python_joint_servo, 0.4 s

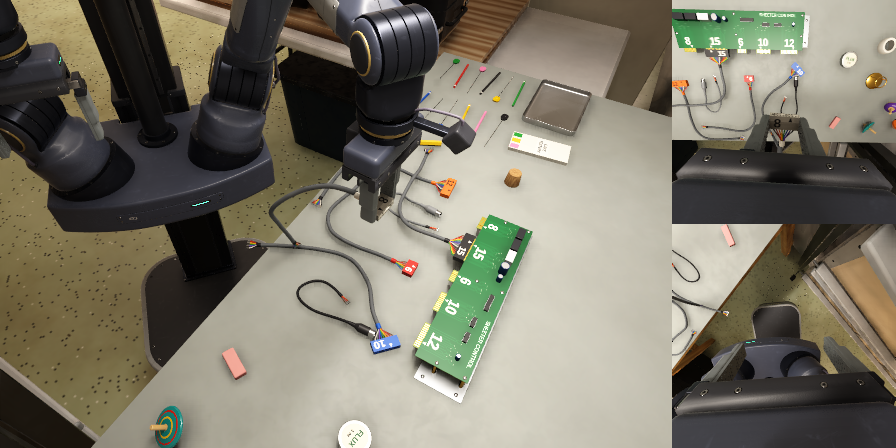R joints -56 3 -16 99 -14 91 41, 307 -95 334, 0 0 -100, 0 -100 0, 110. L joints -13 26 -21 66 -11 86 30, 519 308 284, 1 0 -100, 59 -81 0, 39. Torso joints 528. Camera 911 113 739, -62 21 -76, 32 95 0
right.servo_j([-0.981, 0.060, -0.284, 1.724, -0.247, 1.591, 0.722])
right.gripper.move(0.110)
left.servo_j([-0.219, 0.457, -0.369, 1.158, -0.190, 1.505, 0.524])
left.gripper.move(0.039)
torso.move(0.528)

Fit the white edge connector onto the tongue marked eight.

left.servo_j([-0.077, 0.337, -0.417, 1.231, -0.202, 1.491, 0.350])
left.gripper.move(0.029)
